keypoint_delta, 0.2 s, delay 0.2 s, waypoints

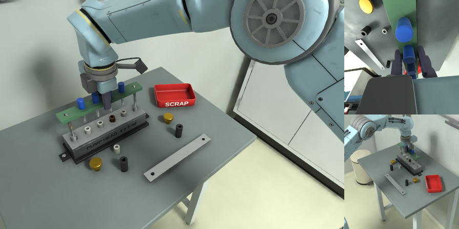R -128 398 438, -1 100 1, -66 -1 75, 29. Camera 527, 6 69 72, 100 -8 0

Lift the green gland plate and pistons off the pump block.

R499490500483499522521501478
